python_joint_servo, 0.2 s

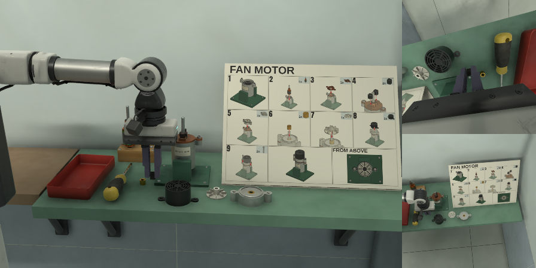R joints -21 88 93 113 93 88 89, 611 -263 52, 0 1 -100, 1 100 1, 11. Torso joints 626. Camera -285 -422 472, 94 5 -34, 6 -100 0
arm.servo_j([-0.367, 1.535, 1.628, 1.968, 1.622, 1.538, 1.546])
arm.gripper.move(0.011)
torso.move(0.626)

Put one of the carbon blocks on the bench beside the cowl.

arm.servo_j([-0.367, 1.506, 1.676, 1.963, 1.667, 1.504, 1.547])
arm.gripper.move(0.009)
